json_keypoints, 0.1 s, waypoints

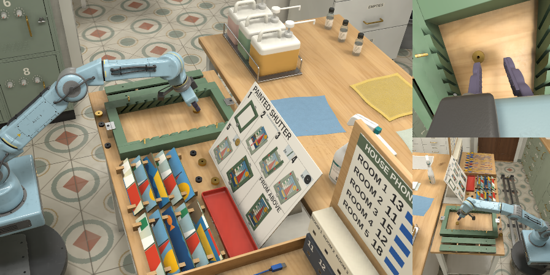R 794 -17 901, 44 -1 -90, -2 -100 0, 37. Base. Camera 329 -1312 1968, 28 69 -67, 93 -36 2
{"arm": {"points": [741.0, -16.4, 1008.8, 794.4, 11.3, 901.2, 793.4, -45.4, 901.0]}, "base": [0.0, 0.0, 0.000]}

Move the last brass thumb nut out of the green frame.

{"arm": {"points": [746.8, 9.4, 988.7, 804.2, 37.5, 883.2, 803.6, -19.2, 883.1]}, "base": [0.0, 0.4, 0.000]}
